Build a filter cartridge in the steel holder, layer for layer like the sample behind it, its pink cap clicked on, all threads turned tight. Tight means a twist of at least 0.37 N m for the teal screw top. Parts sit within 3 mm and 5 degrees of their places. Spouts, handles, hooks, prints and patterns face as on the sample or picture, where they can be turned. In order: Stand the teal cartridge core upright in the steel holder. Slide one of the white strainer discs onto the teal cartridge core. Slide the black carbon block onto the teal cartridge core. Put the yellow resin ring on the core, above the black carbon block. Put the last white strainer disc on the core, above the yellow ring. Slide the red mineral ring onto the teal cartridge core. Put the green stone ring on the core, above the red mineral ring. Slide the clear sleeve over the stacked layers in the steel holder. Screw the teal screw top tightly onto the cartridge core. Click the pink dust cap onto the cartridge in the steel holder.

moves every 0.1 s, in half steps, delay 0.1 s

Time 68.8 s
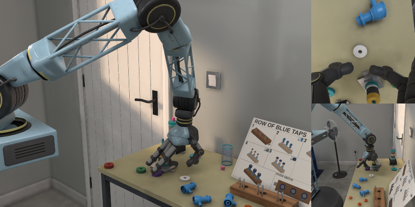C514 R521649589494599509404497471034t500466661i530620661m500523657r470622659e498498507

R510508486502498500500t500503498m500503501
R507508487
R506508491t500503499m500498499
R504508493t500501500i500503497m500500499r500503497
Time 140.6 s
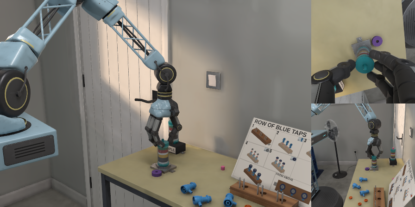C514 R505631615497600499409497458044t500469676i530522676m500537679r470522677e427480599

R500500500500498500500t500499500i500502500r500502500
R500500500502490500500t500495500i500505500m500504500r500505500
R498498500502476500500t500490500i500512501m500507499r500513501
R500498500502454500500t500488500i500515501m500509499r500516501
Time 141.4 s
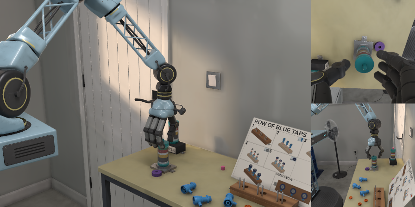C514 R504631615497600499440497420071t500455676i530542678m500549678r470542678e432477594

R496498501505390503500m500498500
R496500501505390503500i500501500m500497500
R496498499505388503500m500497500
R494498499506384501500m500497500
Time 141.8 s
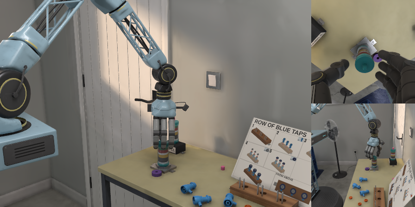C514 R504631615497600499513499401071t500453676i530544678m500548678r470544678e440473586

R495500497506384501500e544484447
R497500495504384501500
R499500496503384503500
R499500498503384503500
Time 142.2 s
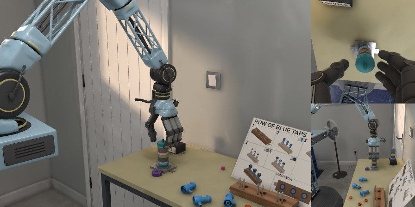C514 R503631615498600499580501440069t500453676i530544678m500545678r470544678e448470576

R499498496505384503500
R501498494505384503500
R501498494505384503500
R503500497503384503500
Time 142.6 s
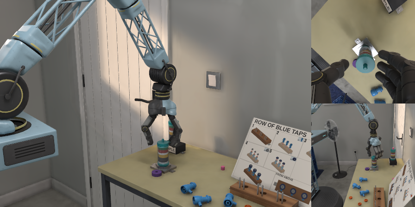C514 R503631614497600499598503518069t500453676i530544678m500545678r470544678e456469567

R503500497503386503500
R503500497505386503500
R505500497505384503500
R505500497506384501500e548514448
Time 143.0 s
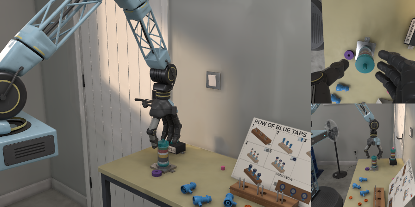C514 R503631613497600499547503588069t500453676i530544678m500545678r470544678e466471556

R504500501504386501500
R504500499504388501500
R504500501503390503500
R506500501503390503500
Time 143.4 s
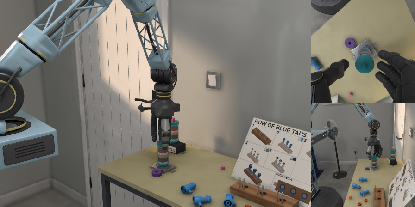C514 R504631613497600499479501598069t500453676i530544678m500545678r470544678e472473549

R505500503505392503500
R501502502506394501500
R501500504504394501500
R501500504504394501500e537532457
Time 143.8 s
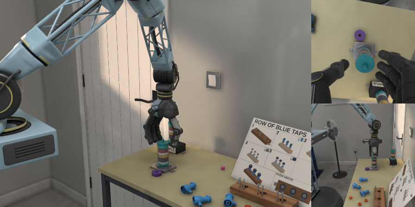C514 R505631614497600499413498549069t500453676i530544678m500545678r470544678e482479538

R501500504504396501500
R501500502504398501500
R499498504504398501500
R497500505503400503500
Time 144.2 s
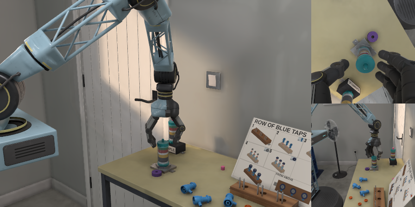C514 R505631614497600499402497478069t500453676i530544678m500545678r470544678e489485530

R497502503503400503500t500501500i500499500m500499500r500499500e531538464
R497500503504410501500t500503500i500497500m500496500r500497500
R498500501502426500500t500505500m500498500r500498500
R498500501502454500500t500501500i500499500r500499500
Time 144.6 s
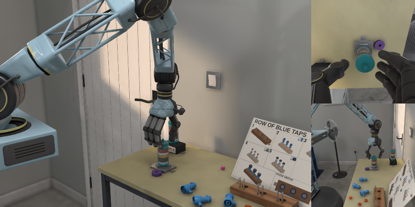C514 R505631615497600499431497427067t500454676i530544678m500544678r470544678e493491525

R500502500t500501500i500499500m500499500r500499500
Rm500498500
R500498500500500500500t500501500i500499500m500499500
Rt500504500i500496500m500496500r500496500
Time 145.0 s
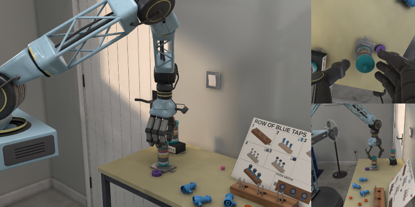C514 R504631615497600499448497415063t500456676i530542678m500542678r470542678e494493524

Rt500508500i500492500m500493500r500493500
Rt500511500i500489500m500490500r500490500
Rt500512500i500488500m500489500r500489500
Rt500501500i500500499m500499500r500501500
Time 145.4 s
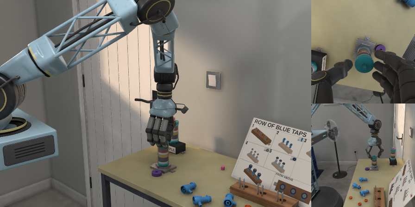C514 R504631615497600499448497415048t500464676i530533678m500535678r470534678e494493524

Rt500507498i500499499m500498499r500499499
Rt500518494i500494498m500491497r500494498
Rt500528489i500487496m500485495r500486496
Rt500524490m500484495r500489497
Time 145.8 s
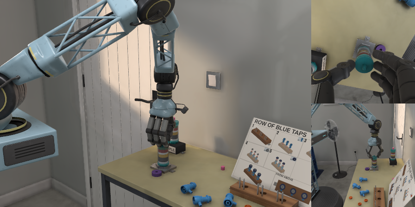C514 R504631615497600499448497415042t500471675i530528677m500536678r470529677e494493524

Rt500524491i500488497m500474494r500488497
Rt500520493i500493499m500469493
Rt500519493
Rt500518494i500498501r500493499
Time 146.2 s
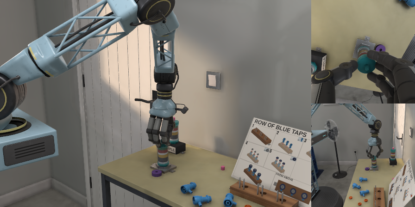C514 R504631615497600499448497415040t500475673i530517674m500539679r470521675e494493524

Rt500518494i500500501m500474494r500495500
R500500500500508500500t500515495i500502501m500479496r500498500
R502502500500522500500t500512496i500504501m500481496r500499500
R504502501498544500500t500510497i500505501m500482496r500501500e493490511
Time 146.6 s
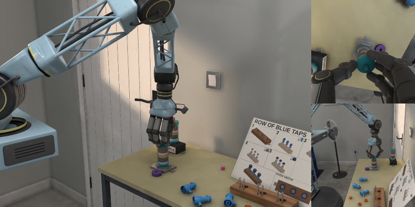C514 R505631615497600499443497418041t500474674i530517675m500538679r470521676e494492524

R504502499499572498500t500508498m500483497r500501500
R503502497497594497500t500506499r500502501
R499502496497602497500m500480496
R499502496496602499500i500501501m500479496
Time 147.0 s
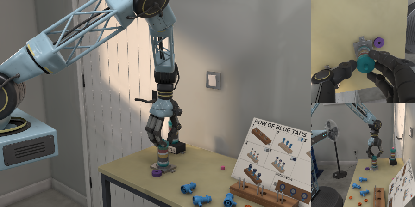C514 R505631615497600499411497455041t500473675i530521676m500538679r470522676e491488528

R499502496496602499500t500507498m500483497
R499504496496602499500t500506498i500501501m500486497r500501500e472474532
R499504496496602499500i500501500
R497504495496604499500t500506498m500485497
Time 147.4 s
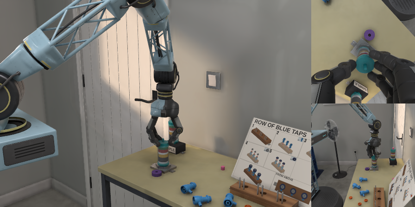C514 R505631614497600499405497532042t500471675i530522677m500536679r470523677e483481536

R497504495496606499500t500507498m500484496
R495502497496606499500
R495502497496606499500t500510497i500499499m500484496r500499499
R494502499494608499500t500511497i500498500
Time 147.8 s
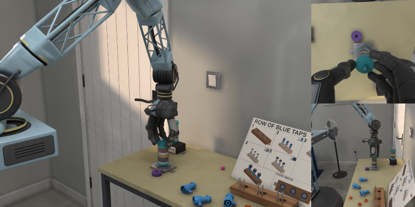C514 R504631613497600500451499587041t500471675i530522676m500536679r470523677e476475544

R494504501494610499500t500513496i500497499m500483496r500497499
R496502501494612499500i500498500m500482496
R496502499496612499500
R496504501496614499500
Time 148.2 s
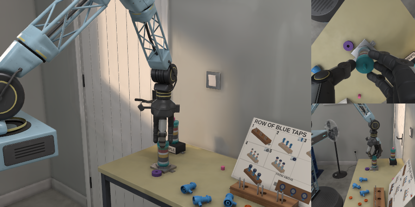C514 R504631613497600499526502597041t500471675i530520676m500535678r470521676e468471554

R495502503494614499500
R497502503494616499500t500512497m500483497r500500501e462494548
R497504503494616499500
R498504501494618499500
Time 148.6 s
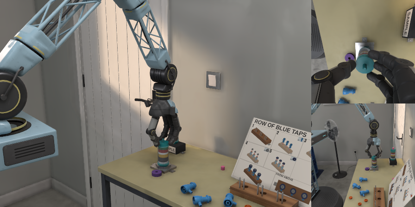C514 R503631614497600500582503557041t500471675i530520676m500535678r470521676e462470561

R499504504494616499500t500513496m500482496r500499499
R499504504494600499500t500523491i500494498m500477494r500494497
R500504502496578499500t500528489i500492497m500474493r500491497
R500504498498546500500t500528489i500492497m500474493r500487496
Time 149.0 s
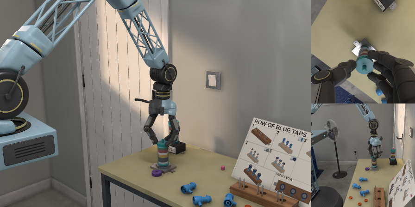C514 R503631615497600499599503488039t500472675i530517675m500535678r470523677e454469570

Rm500473493
Ri500498500r500486495
Rt500526490
hold
R499506496498518500500
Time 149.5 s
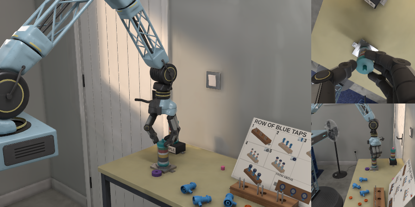C514 R503630615497600500597503475039t500473675i530511673m500535679r470524677e452469572

R499506498496550499500
R500506498496562499500
R499506498498542500500
Rm500470491r500493498
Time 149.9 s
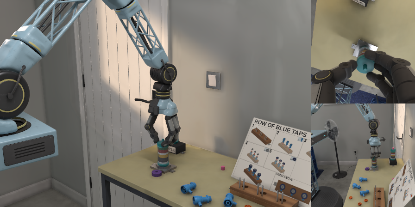C514 R503630616497600499586502449039t500474675i530511673m500536679r470518675e449470575

R500506498
hold
R500506498498506500500
R502506499498532500500
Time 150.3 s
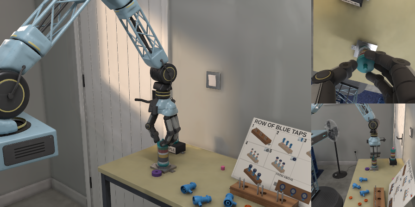C514 R503630616497600500585502447038t500474675i530511673m500536679r470518675e449470575

R502508499496560499500
R502508499496556499500
Rt500521492i500501500m500469490r500498500
R499514498t500522491i500498500m500474494r500494499
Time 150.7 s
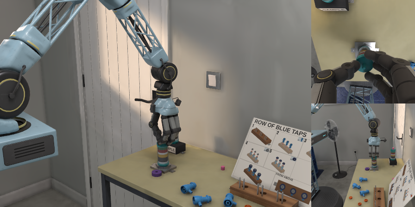C514 R504629616497600500565502424030t500481672i530511673m500534679r470515674e446470578

hold
hold
R500514498498532500500t500522490i500497499m500471492r500493497
R500514498496562499500
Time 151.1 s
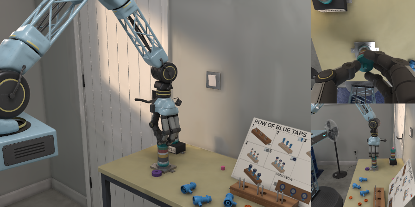C514 R504629616497600499564502423030t500483672i530509673m500536680r470515675e445470579

R502514499494580499500e479516534
R504516499495576497500
R504516499497552497500
R503518497498524500500
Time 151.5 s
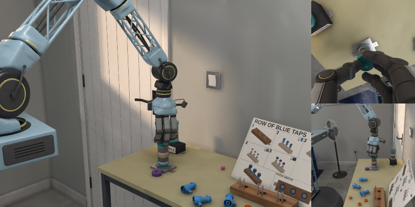C514 R504629616497600499520500402028t500484672i530507672m500536679r470508672e441471583

R503518497t500519491i500500501m500472493r500500501
Rt500516494i500502502m500474495r500502502
Rt500512495i500504502m500476495r500504502
R503520497500522500500t500509497i500506503m500478496r500505502
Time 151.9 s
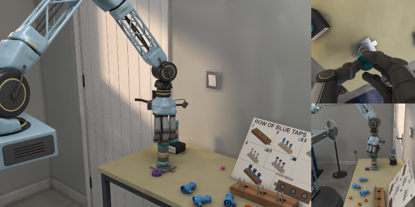C514 R504629616497600499515499401027t500484672i530506673m500534679r470509674e440472585

R503520497498556500500
R503520497498566500500
R500520498498542500500
Rt500512495i500500499r500499500
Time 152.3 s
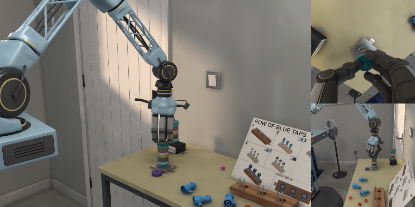C514 R505629616497600498483498401024t500483673i530512675m500530678r470513675e437473588

hold
hold
R499522498500528500500t500514494i500499500m500480496
R499522498500552500500
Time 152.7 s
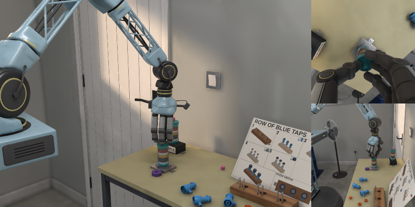C514 R505629616497600498481498402024t500483673i530511674m500530678r470513675e436473589

R497522497500546500500t500515493m500479495r500498499
hold
Rt500516493i500498499r500498499
hold
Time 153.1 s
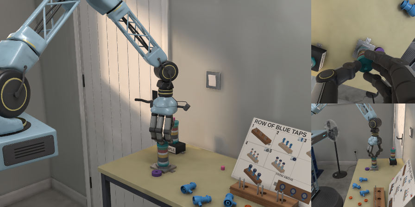C514 R506628615497600498458497409024t500484673i530510674m500531679r470511674e434475591

Rt500517492i500498499m500478495r500498500
R492522500502516500500
R494522501502542500500t500518491i500498499m500477494r500498499
R492522500500548500500
R491522502502530500500t500519491m500476494
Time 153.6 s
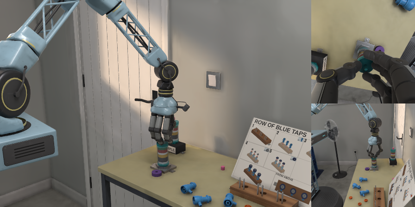C514 R506628615497600498441497419023t500485672i530508673m500531679r470509673e432476594

R488522505502512500500
Rt500520490i500499500m500475494r500499500
hold
Rt500519490m500478494
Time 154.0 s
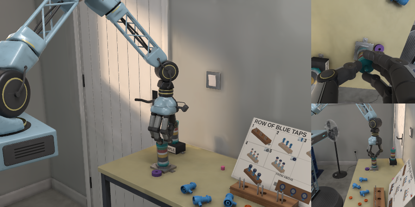C514 R506628615497600497438496421023t500486672i530507673m500532679r470508673e432477594

R491522504t500507496i500508502m500483496r500508502
Rt500485502i500525505m500499499r500525505
Rt500471504i500534505m500511500r500534505
Rt500468504i500530503m500514500r500531503
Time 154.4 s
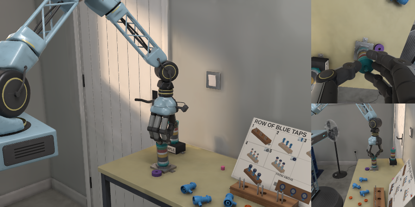C514 R506629615497600497438496422027t500482672i530521677m500532677r470518675e432477594

Rt500474503m500513501r500529503
Rt500487500m500506500r500525502
Rt500495500r500521503
Ri500501500m500495500r500514502
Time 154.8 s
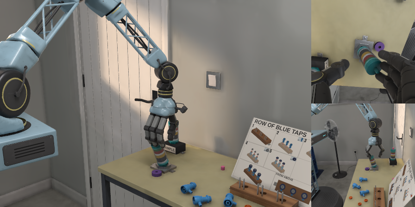C514 R505630615496600498437496423077t500453676i530544678m500553678r470548677e432477594

Rm500493500r500501501
Rm500490500r500491500
Rm500488500r500489500
Rm500486500
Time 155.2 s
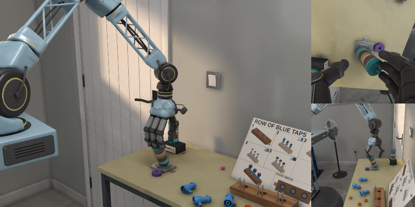C514 R505630615497600498437496423078t500453676i530545678m500554678r470551678e432477594

Rm500486500r500494500
Rm500485499r500494499
Rm500485499
Rm500485499r500495499
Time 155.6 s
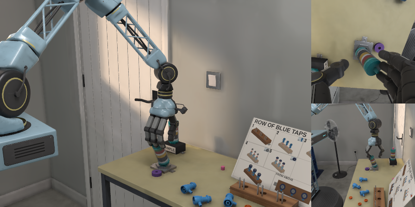C514 R505630615496600498437496423073t500453676i530545678m500549678r470546678e432477594

Rm500485500
Rr500497500
Rm500486500
R499510504
